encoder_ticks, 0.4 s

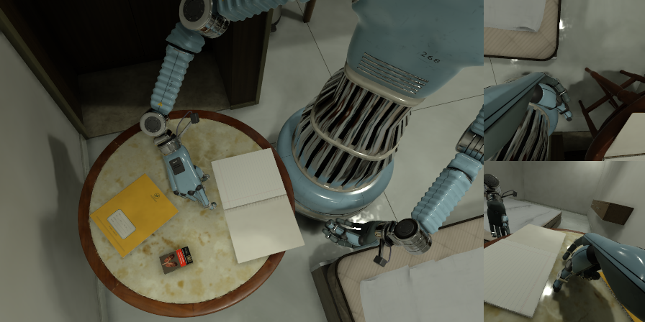R joints 32 60 -50 60 -33 50 101, 480 -278 522, -32 32 -89, 71 70 0, 37, tips 16 46 128, 16 131 127, 7 69 82, -9 63 71, -20 61 62. L joints 8 18 -10 87 52 -73 91, 379 71 449, 0 -99 -12, 0 -12 99, 28, tips 16 -67 126, 25 -111 127, 6 -112 127, -11 -112 122, -28 -115 106. Torso joints 227. Camera 757 -65 1501, -38 -17 -91, -49 87 4
2414,2735,1482,2734,1674,2622,3194,37,16,46,128,16,131,127,7,69,82,-9,63,71,-20,61,62,2135,2248,1931,3035,2637,1220,3089,28,16,-67,126,25,-111,127,6,-112,127,-11,-112,122,-28,-115,106,227

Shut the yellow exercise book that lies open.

2413,2719,1482,2708,1674,2634,3176,37,16,47,128,16,131,127,7,69,81,-10,63,71,-20,61,62,2136,2248,1931,3034,2636,1220,3089,28,16,-67,126,25,-111,127,6,-112,127,-11,-112,122,-28,-115,106,227
